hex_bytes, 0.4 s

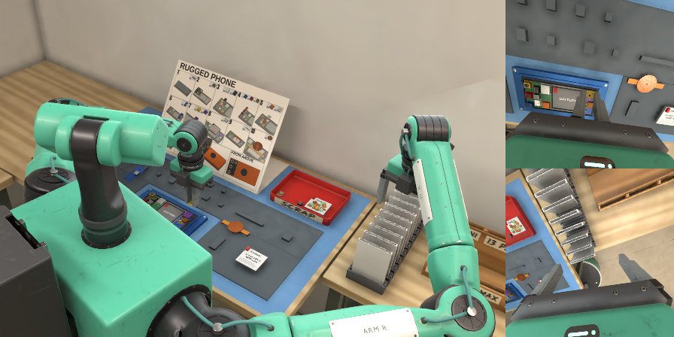R 376 759 882, 0 100 0, 72 0 -70, 110. L -126 938 1102, -1 100 -1, 83 0 -56, 14. Base. Camera 996, 3 60 80, 100 -5 0

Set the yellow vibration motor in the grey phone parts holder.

800800800800800800000A177EE9AA800800800EA5800800800
